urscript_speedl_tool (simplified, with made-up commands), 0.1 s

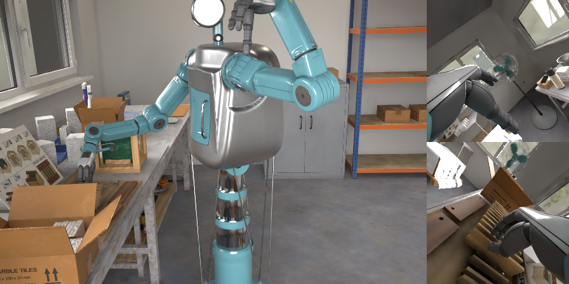R -504 586 1488, -2 97 -25, -7 -26 -96, 16, tips 15 31 124, 24 62 125, 6 63 125. L 61 35 960, -25 86 -45, 29 51 81, 96, tips 15 12 123, 21 -106 124, 4 -106 125. Base. Camera 666, -1 27 96, 100 3 0

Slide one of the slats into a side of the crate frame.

right: speedl(in_tool([-0.010, -0.002, 0.010, 0.00, 0.00, 0.00]), a=5)
right: rq_move(212)
right: set_thumb([0.000, 0.000, 0.000])
right: set_index([0.000, 0.000, 0.000])
right: set_middle([0.000, 0.000, 0.000])
left: speedl(in_tool([0.000, 0.000, 0.000, 0.00, 0.00, 0.00]), a=5)
left: rq_move(0)
left: set_thumb([0.000, 0.000, 0.000])
left: set_index([0.000, 0.000, 0.000])
left: set_middle([0.000, 0.000, 0.000])
set_base([0.000, 0.000, 0.00])
